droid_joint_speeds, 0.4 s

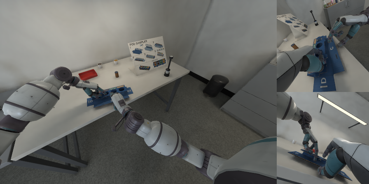R joints 35 25 -35 127 -33 -46 60, 673 -27 40, 73 23 -65, 67 -1 74, 24, tips 21 29 153, 22 92 155, 9 55 90. L joints 86 33 -53 85 85 -79 -33, 762 89 17, -17 3 -98, -25 96 7, 0, tips 44 -95 118, 40 -136 150, 7 -50 80. Torso joints 386. Base. Head -23 45. Camera 224 -30 539, 65 -27 -71, -39 -92 0

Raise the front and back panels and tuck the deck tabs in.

[0.00, 0.00, 0.00, -0.01, 0.00, 0.01, 0.00, 0.80, 0.000, 0.000, 0.000, 0.001, -0.012, 0.000, 0.000, 0.000, 0.003, 0.00, 0.00, 0.00, 0.00, 0.00, 0.00, 0.00, 1.00, 0.001, -0.001, -0.004, 0.000, 0.000, 0.000, 0.000, 0.000, 0.000, 0.000, 0.000, 0.000, 0.000, 0.00, 0.00]
